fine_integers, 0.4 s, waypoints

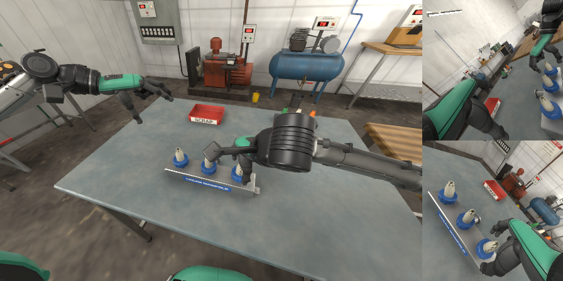R 389 -35 104, 0 0 -100, 98 22 0, 68, tips 15 5 124, 24 88 126, 6 89 125, -10 40 66, -21 39 59. L 496 235 213, 23 -38 -89, -48 75 -45, 96, tips 15 12 123, 24 -105 124, 6 -106 125, -10 -40 66, -21 -39 60. Base. Head 7 35. Camera 146 12 431, 72 11 -68, 13 -99 -2
38900,-3472,10422,-19604,-24478,2,6810,1513,529,12429,2381,8822,12558,594,8855,12531,-1020,4011,6612,-2097,3917,5933,49629,23500,21281,-8270,28282,-6765,9600,1504,1227,12299,2394,-10540,12435,594,-10616,12530,-972,-4026,6612,-2112,-3898,5991,0,0,0,1307,6188

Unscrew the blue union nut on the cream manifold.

38844,-3490,7954,-19605,-24483,-25,4157,1521,2004,12432,2380,7479,12560,591,7366,12536,-1033,4022,6600,-2059,3919,5930,49627,23492,21289,-8269,28281,-6765,9600,1503,1195,12310,2312,-10564,12424,598,-10618,12530,-993,-4027,6666,-2046,-3858,6036,-14,-21,-5,1300,6189
